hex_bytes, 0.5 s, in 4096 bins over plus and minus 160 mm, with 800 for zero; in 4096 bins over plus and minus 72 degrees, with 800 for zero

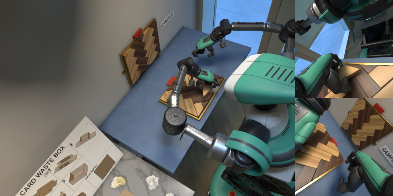R 161 1095 1036, 0 100 0, -100 0 7, 30, tips 16 16 107, 16 79 107, 6 43 74, -10 41 66, -22 39 60. L 156 1137 841, 0 100 -1, -100 0 0, 23, tips 16 -21 107, 17 -72 108, 6 -45 63, -10 -42 56, -22 -42 51. Base. Camera 1990, -12 81 58, 99 14 0

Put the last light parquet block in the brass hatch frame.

7F97FD80080080180EADA8008008008008008008008008008008008008008008005FF59386F8027FF709ED0800800800800800800800800800800800800800800800800800800
